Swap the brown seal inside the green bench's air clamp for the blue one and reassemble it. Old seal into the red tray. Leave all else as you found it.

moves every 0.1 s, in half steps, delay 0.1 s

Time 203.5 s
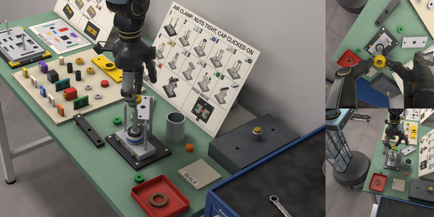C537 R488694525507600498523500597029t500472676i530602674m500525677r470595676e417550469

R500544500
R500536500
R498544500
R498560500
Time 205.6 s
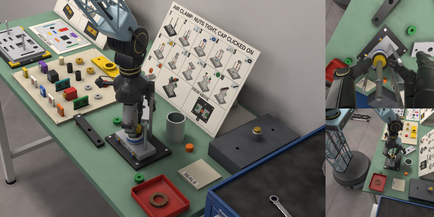C537 R488721525507600498523500597038t500468676i530604672m500529678r470598675e432562475

R500498500i500515490r500518489
R500490500i500514490r500518488
R500478500i500511491r500513490
R500456498r500508493
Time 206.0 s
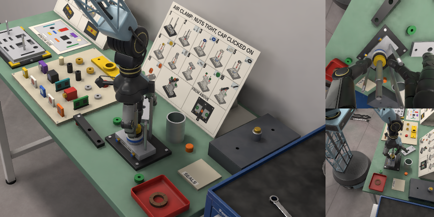C537 R488720525507600498523500597041t500466676i530618663m500531678r470616664e431562474

R500438498i500504497
R500426500
R502424502t500498500m500502500r500502499
R511424507t500494500m500506500
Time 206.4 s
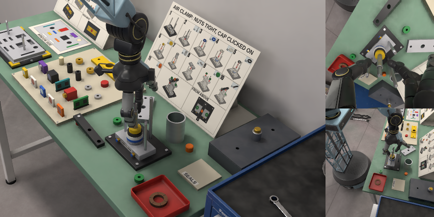C537 R488708525507600498523500597041t500466676i530624657m500531678r470623658e424556472

R526430511501498504500t500491500m500509500e483490482
R549458522501496504500t500489500m500511500e520516485
R571492529501494506500e554542497
R582526535501494506500e576560508
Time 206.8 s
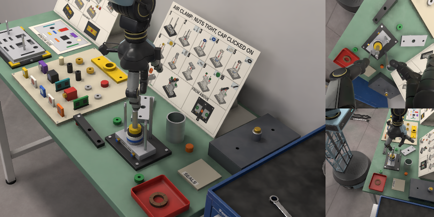C537 R493694527506600499521500598057t500459676i530624657m500539678r470625657e421553469

R582546537501494506500
R577560534501494504500
R573568528503494504500
R558568524
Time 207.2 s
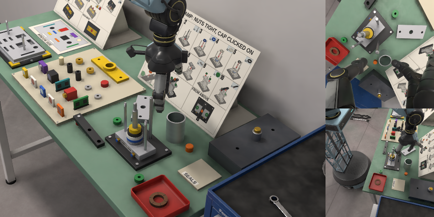C537 R510702534501600499517501599066t500454676i530624657m500544678r470625657e437568472

R541564517500498500500
R519548509500498498500
R507528505
R500510498
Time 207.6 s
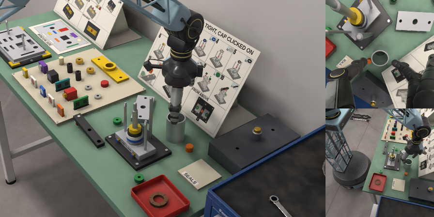C537 R519715538499600500515501599066t500454676i530624657m500544678r470625657e448580476

hold
hold
hold
R500508500
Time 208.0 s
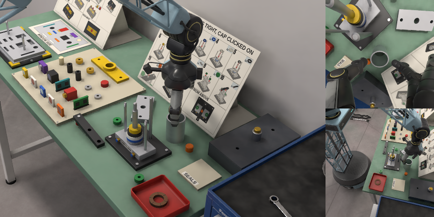C537 R519717538500600500514500599066t500454676i530624657m500544678r470625657e448581476

R500516500
R500526500
R500530500
R500528500e512518498
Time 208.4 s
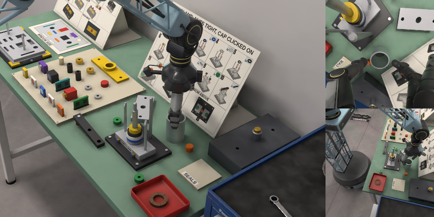C537 R519719538500600500514500599066t500454676i530624657m500544678r470625657e449582476

R500520500
R500510500
hold
hold
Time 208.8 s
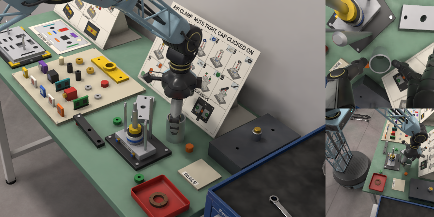C537 R519724538500600500514500599066t500454676i530624657m500544678r470625657e451585476

Rt500502500m500498500
Rt500505500m500495500
Rt500509500m500492500
Rt500505500m500495500
Rt500505500m500495500
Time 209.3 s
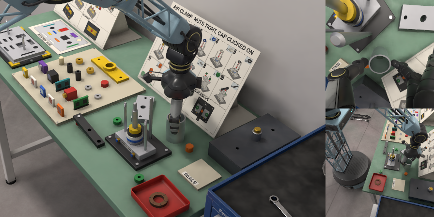C537 R519724538500600500514500599058t500458676i530624657m500540678r470625657e451585476

Rm500495499
Rt500510498i500496504m500483496r500496504
Rt500518496i500493506m500473492r500493506
R500496500t500520495i500493506m500470491r500493506
R500484500t500521495i500492506m500470491r500492506
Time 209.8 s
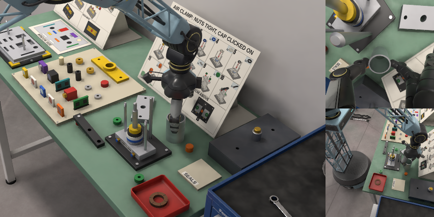C537 R519724538500600500514500599052t500461676i530620661m500536678r470620661e451585476

R500466500i500492506r500492506
R498438500i500492506r500492506
R496416499i500492505r500492505
R494404497i500493505r500492505
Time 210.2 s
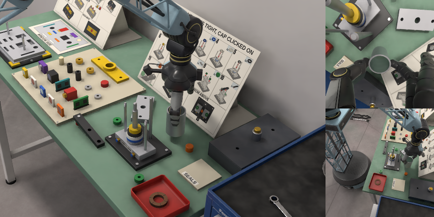C537 R519715538500600500514500599051t500462676i530611668m500536678r470611668e448581476

R491400495e461454483
R485398494i500495503r500493504e457452482
R478400489i500501499r500494503e453448482
R468402486e447444483
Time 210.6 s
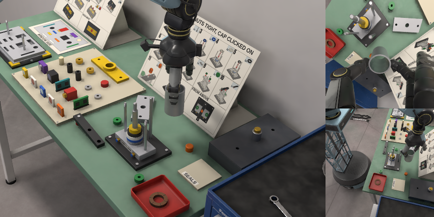C537 R517695537501600500514500599051t500462676i530604673m500536678r470603673e440570473

R459408481i500500499r500496502
R446420475i500497502r500496502
R433434469i500495503
R420460464i500495503r500497501
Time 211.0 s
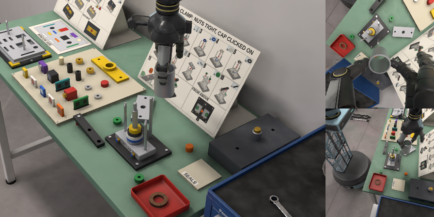C537 R507677533501600500514500599051t500462676i530604672m500536678r470598675e427558469

R416484461i500498501
R427516466
R444540475i500499500r500499500e478490487
R470568486
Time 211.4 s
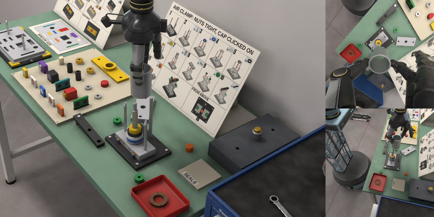C537 R491675526501600500514500599051t500462676i530601674m500536678r470595676e412547466

R489584493
R498594500i500497501
R500590502
R498572500i500496501
